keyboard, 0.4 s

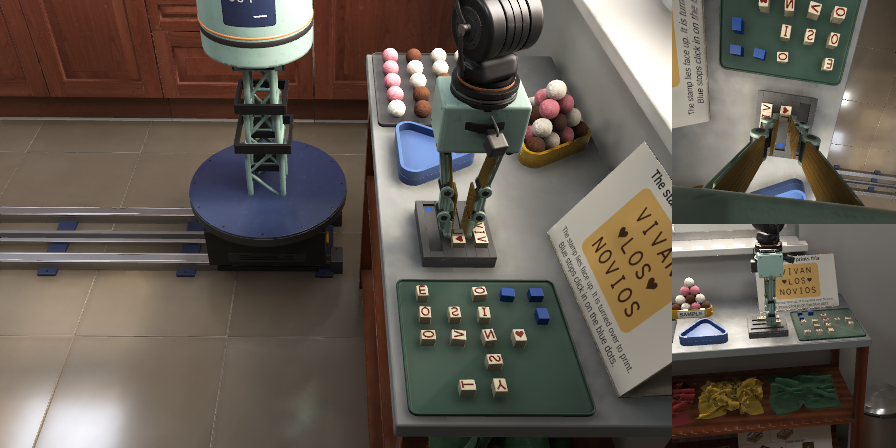R 205 698 766, 0 100 0, -100 0 -1, 19. Base. Camera 751, 1 68 73, 100 -1 0

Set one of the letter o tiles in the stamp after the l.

> r4 z15
